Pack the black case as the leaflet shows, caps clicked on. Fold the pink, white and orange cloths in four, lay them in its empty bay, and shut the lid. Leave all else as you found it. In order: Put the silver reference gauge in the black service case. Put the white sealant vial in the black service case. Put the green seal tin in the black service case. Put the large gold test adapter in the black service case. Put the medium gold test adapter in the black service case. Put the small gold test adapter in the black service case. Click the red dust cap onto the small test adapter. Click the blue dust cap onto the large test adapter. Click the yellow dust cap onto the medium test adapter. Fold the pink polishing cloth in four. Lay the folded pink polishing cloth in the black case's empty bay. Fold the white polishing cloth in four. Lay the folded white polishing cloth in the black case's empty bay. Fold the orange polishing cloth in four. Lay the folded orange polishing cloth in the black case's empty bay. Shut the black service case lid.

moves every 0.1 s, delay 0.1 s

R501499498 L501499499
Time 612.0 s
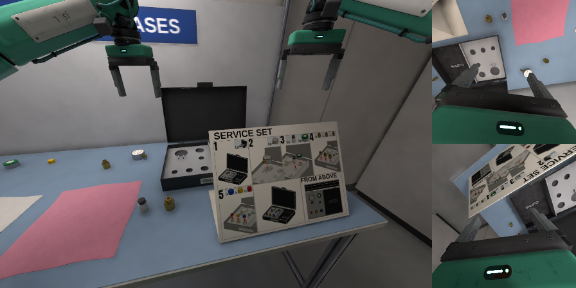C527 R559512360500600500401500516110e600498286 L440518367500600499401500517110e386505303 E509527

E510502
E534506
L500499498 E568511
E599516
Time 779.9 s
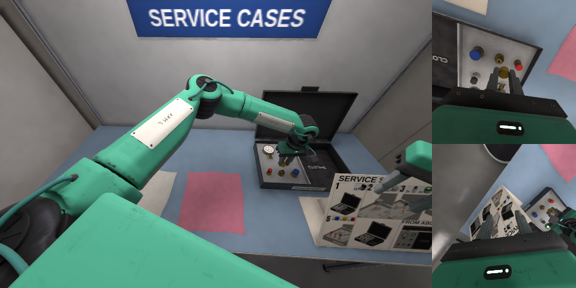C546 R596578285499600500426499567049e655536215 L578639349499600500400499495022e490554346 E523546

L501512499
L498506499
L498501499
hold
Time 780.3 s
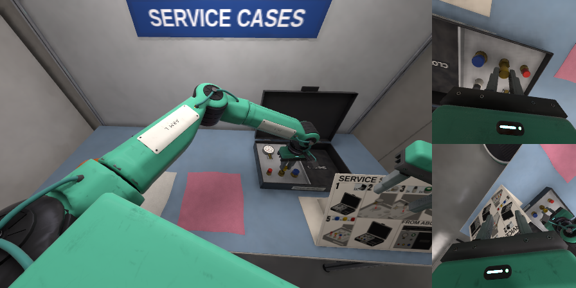C546 R596578285499600500426499567049e655536214 L580643349500600500400500495022e491557345 E523546

hold
hold
hold
L497499500
L497499500
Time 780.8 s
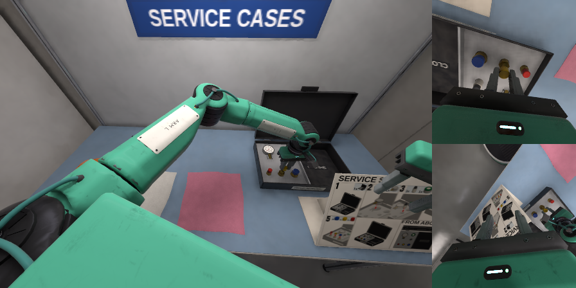C546 R596578285499600500426499567049e655536214 L579643349500600500400500495022e491557346 E523546

hold
hold
hold
L499502500
L499504500
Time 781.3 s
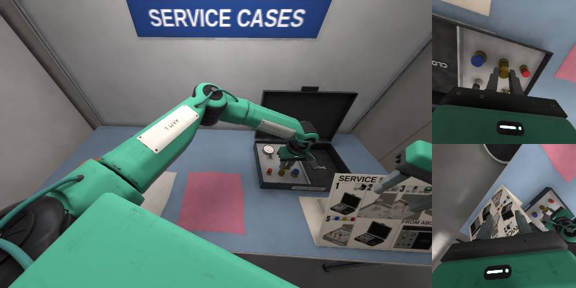C546 R596578285499600500426499567049e655536215 L579644349500600500400500495022e491557346 E523546

L499505500
L498504500
L498504500
L499503500
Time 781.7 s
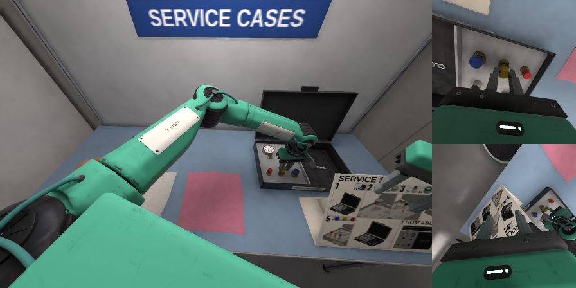C546 R596578285499600500426499567049e655536214 L579646349500600500400500495022e491558345 E523546

L499503499
L498503499
L498504499
L498504500
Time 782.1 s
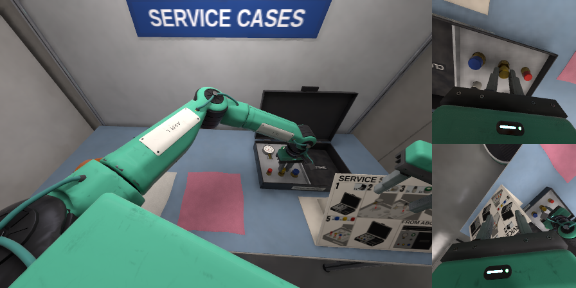C546 R596578285499600500426499567049e655536215 L579648349500600500400500495022e492559345 E523546

L499505500
L499504500
L498504499
L498504499
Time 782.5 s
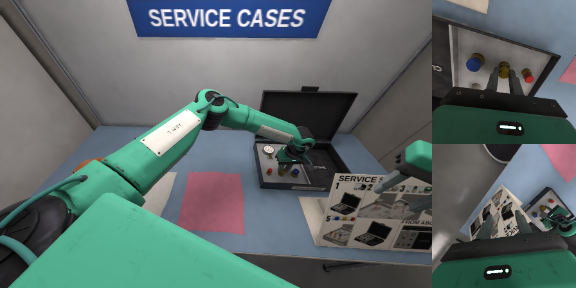C546 R596578285499600500426499567049e655536215 L579650349500600500400500495022e492561345 E523546

L498504500
L499499500
hold
hold
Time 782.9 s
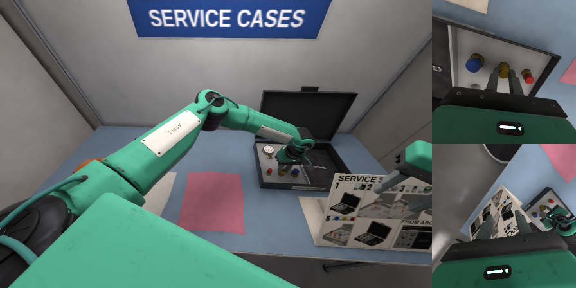C546 R596578285499600500426499567049e655536215 L579650349500600499400499495022e492561345 E523546

L498498500
hold
hold
L499497500
L499496500
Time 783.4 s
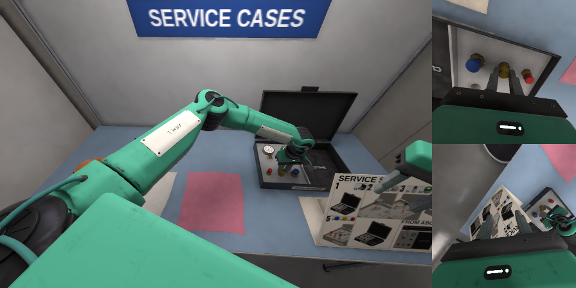C546 R596578285499600500426499567049e655536215 L579650349500600499400500495022e492561345 E523546

L498495500
L498496500
L499497500
hold
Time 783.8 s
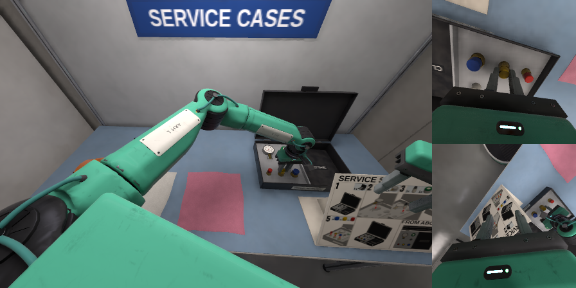C546 R596578285499600500426499567049e655536215 L579649349500600499400500495022e492560345 E523546

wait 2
L498500500
L498501500
L498502500
L499502500
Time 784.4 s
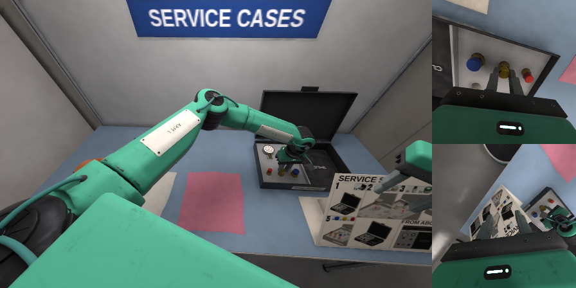C546 R596578285499600500426499567049e655536215 L579650349500600499400500495022e492561345 E523546

L499503500
L498503500
L498504500
L499499500
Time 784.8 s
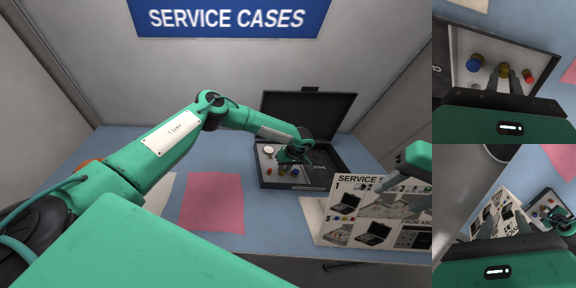C546 R596578285499600500426499567049e655536215 L579650350500600500400500495022e492561345 E523546

hold
hold
hold
hold
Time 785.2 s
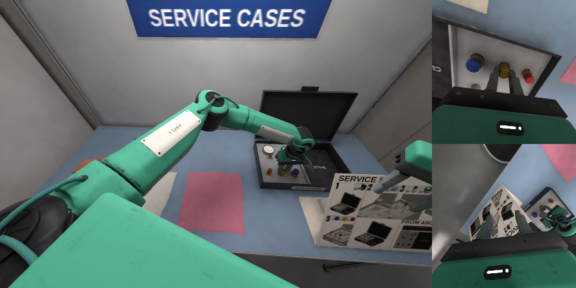C546 R596578285499600500426499567049e655536215 L579650349499600499400499495022e492561345 E523546

hold
L498499500500500500514
L498499500500500500513
hold
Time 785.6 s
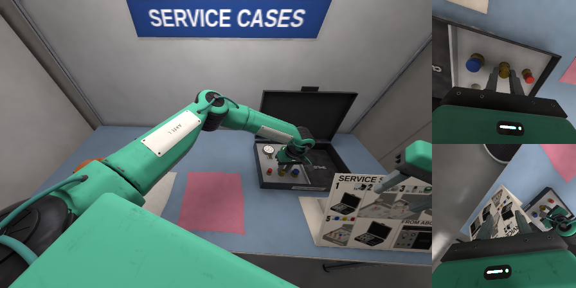C546 R596578285499600500426499567049e655536215 L579650349499600499400499495035e492561345 E523546

hold
hold
hold
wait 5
L499499498
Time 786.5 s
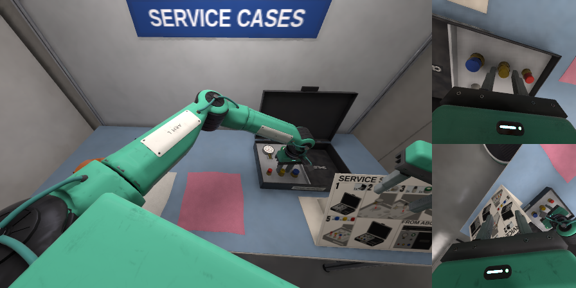C546 R596578285499600500426499567049e655536214 L579650349499600499400499495035e492561345 E523546

hold
hold
hold
L498494499
L498488499
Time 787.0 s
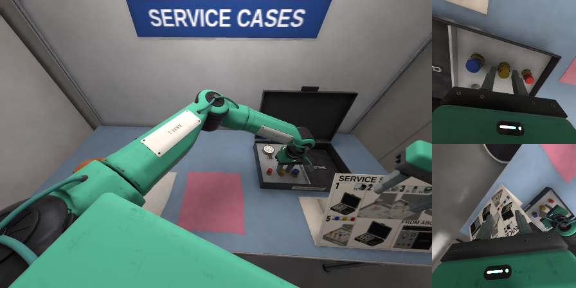C546 R596578285499600500426499567049e655536214 L579650349499600499400499495035e492561345 E523546

L499479500
L498471500
L494464502
L487462505500501500500
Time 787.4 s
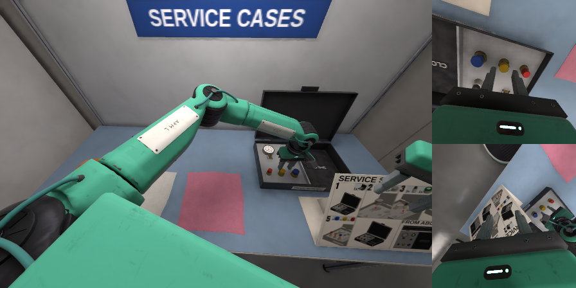C546 R596578285499600500426499567049e655536214 L579640349499600500400499495035e489554346 E523546

L477471510500505500500
L467482515500509500500
L462491517500509500500
L460495518500509500503
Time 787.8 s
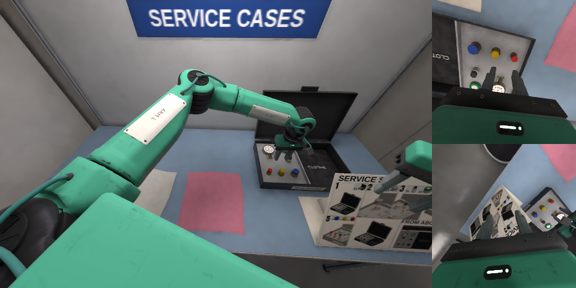C546 R596578285499600500426499567049e655536215 L568629355500600500400500505035e476547352 E523546

L460496518500509500500e467493510
L461495517500509500500e467493508
L461495517500509500500
L460496518500509500500
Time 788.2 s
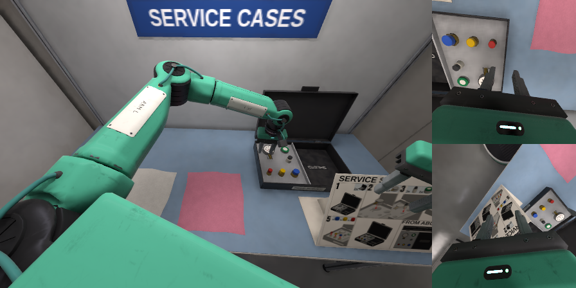C546 R596578285499600500426499567049e655536214 L553628361500600500401500517038e464544355 E523546

L460496518500509500500
L461496517500509501500
L465496515500508501500
L470497513500507500500
